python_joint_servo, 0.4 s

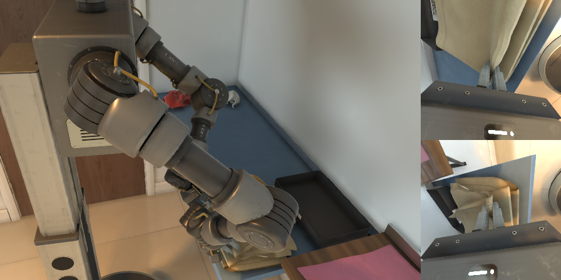R joints 58 23 -144 107 24 -71 19, 390 -169 55, 60 7 -80, -79 -10 -60, 10. L joints 56 -15 -135 87 -83 -62 135, 367 34 56, 60 7 -80, -79 -10 -60, 8. Torso joints 928. Base. Camera 126 -832 924, 20 81 -56, 98 -21 5
right.servo_j([1.019, 0.404, -2.511, 1.863, 0.425, -1.245, 0.334])
right.gripper.move(0.010)
left.servo_j([0.984, -0.263, -2.357, 1.521, -1.444, -1.087, 2.348])
left.gripper.move(0.008)
torso.move(0.928)
base.move(0.000, 0.000, 0.000)

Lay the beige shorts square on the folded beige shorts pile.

right.servo_j([0.984, 0.421, -2.494, 1.858, 0.468, -1.238, 0.270])
right.gripper.move(0.005)
left.servo_j([0.945, -0.234, -2.314, 1.510, -1.448, -1.133, 2.300])
left.gripper.move(0.004)
